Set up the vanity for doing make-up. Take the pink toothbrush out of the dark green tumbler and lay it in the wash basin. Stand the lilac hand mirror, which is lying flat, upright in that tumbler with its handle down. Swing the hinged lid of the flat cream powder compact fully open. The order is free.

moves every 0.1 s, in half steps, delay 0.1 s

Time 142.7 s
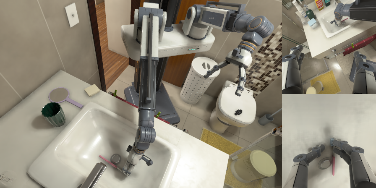C553 R507715303477592469457461419020t500481645i512518647m488518647e521652346 L597622366460575447444526579126t500575645i512426647m488426647e618586421

R501486504t500492500i500509500m500508500
R502470506t500485500i500515500m500515500
R506450508t500487500
R507430510
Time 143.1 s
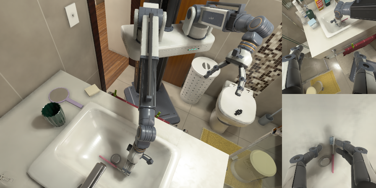C553 R507712303477592469457461419039t500471645i512527647m488527647e521650346 L597622366460575447444526579126t500575645i512426647m488426647e618586421

R508408511
R510396513
R510398513
R506410511
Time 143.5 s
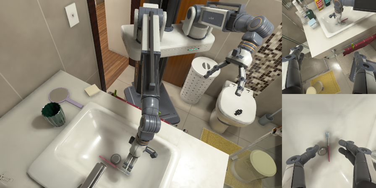C553 R509691306477592468457461419050t500466645i512533647m488533647e523631350 L597622366460575447444526579126t500575645i512426647m488426647e618586421

R503436508
R502460506
R502480503
hold
